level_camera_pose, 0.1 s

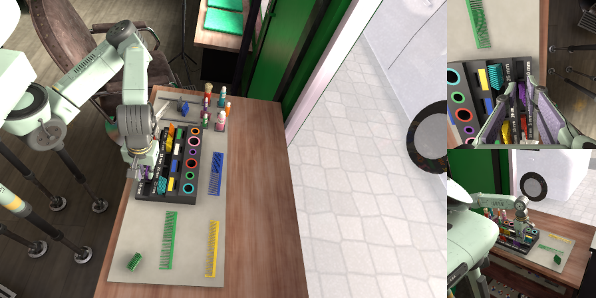R -132 690 368, -1 100 0, -100 -1 9, 19. Base. Camera 798, 13 81 57, 99 -16 0
R467672342499600500400499509019 B500500500

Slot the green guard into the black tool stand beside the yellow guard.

R467671328499600500402499518023
